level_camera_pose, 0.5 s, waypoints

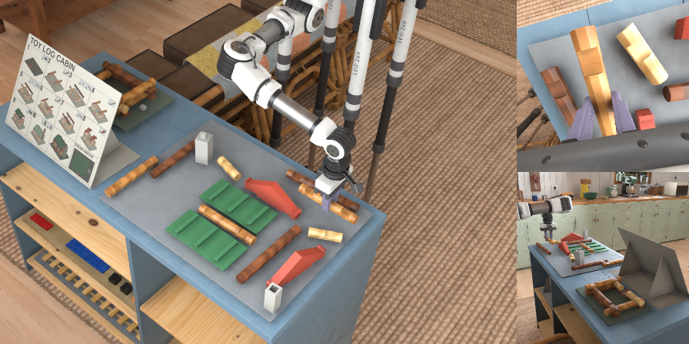R 258 1296 1211, 1 100 1, -64 2 -77, 25. Base. Camera 1360, 3 70 71, 100 -5 0
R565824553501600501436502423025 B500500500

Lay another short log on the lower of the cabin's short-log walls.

R528809580501600501416501445000
